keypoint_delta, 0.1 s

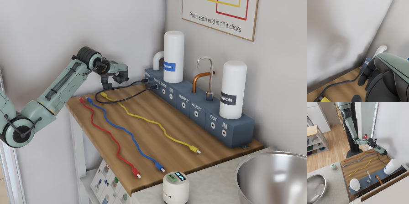R -163 540 1362, 0 93 38, 63 -29 72, 13, tips 22 34 129, 23 78 131, 8 52 90, -14 48 80. Base. Camera 1465, 0 41 91, 100 0 0

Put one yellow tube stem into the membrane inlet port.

R495508492465490514474497507t500500500i500500500m500500500r500500500 B500500500
